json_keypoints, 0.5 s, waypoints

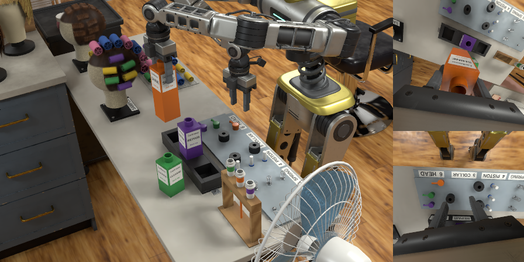R 248 -27 937, 0 0 -100, -26 97 0, 50. L 504 -32 1124, 0 1 -100, -15 99 1, 58. Base. Camera 1038 1428 1979, -32 -76 -57, -90 44 -7
{"right": {"points": [247.1, -26.6, 1057.0, 256.5, -60.8, 937.1, 238.6, 6.7, 936.8]}, "left": {"points": [504.5, -33.1, 1244.0, 498.8, 6.4, 1124.3, 510.1, -70.5, 1123.6]}, "base": [0.0, 0.0, 0.000]}

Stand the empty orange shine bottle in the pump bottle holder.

{"right": {"points": [247.2, -26.6, 1056.8, 256.5, -60.7, 936.9, 238.7, 6.7, 936.7]}, "left": {"points": [448.2, -114.7, 1139.7, 447.5, -77.4, 1019.8, 448.0, -151.2, 1019.6]}, "base": [-0.2, 0.0, 0.000]}
